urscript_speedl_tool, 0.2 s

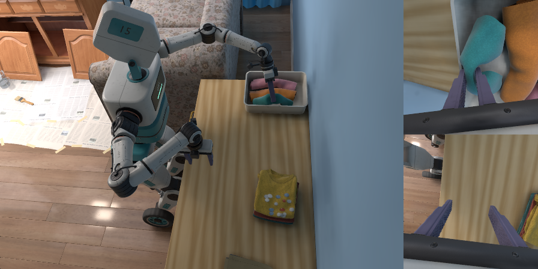R -151 1286 826, 3 99 14, 99 -1 -14, 80. L 212 1400 1258, 16 90 -41, 4 41 91, 19. Base. Camera 1493, -9 79 60, 99 11 0

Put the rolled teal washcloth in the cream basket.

speedl(in_tool([0.000, 0.000, 0.000, 0.00, 0.00, 0.00]), a=5) # right
rq_move(95) # right
speedl(in_tool([-0.002, 0.043, 0.023, 0.00, 0.00, 0.00]), a=5) # left
rq_move(219) # left
set_base([0.000, 0.000, 0.00])
